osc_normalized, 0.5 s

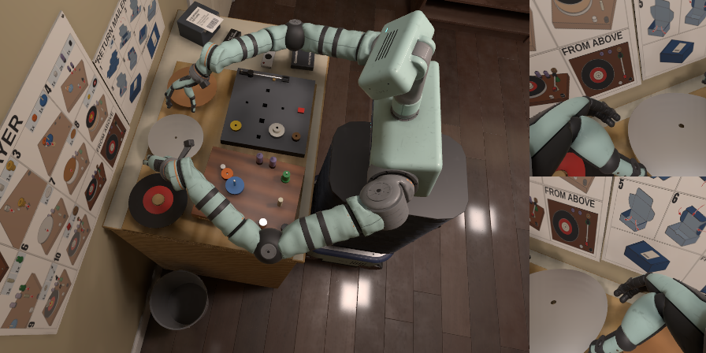R 720 -51 84, 2 50 -87, 100 -8 -3, 66, tips 13 0 105, 20 78 105, 5 78 106. L 720 143 86, 2 -50 -87, -100 -7 2, 66, tips 13 0 105, 18 -78 105, 3 -79 105. Base. Camera 393 569 1095, 2 -39 -92, -99 -16 4

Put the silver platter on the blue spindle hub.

[-0.002, 0.018, -0.274, 0.000, 0.000, 0.000, -0.62, 0.000, 0.000, 0.000, 0.000, 0.000, 0.000, 0.000, 0.000, 0.000, 0.001, -0.030, -0.273, 0.000, 0.000, 0.000, -0.63, 0.000, 0.000, 0.000, 0.000, 0.000, 0.000, 0.000, 0.000, 0.000, 0.000, 0.000, 0.000]
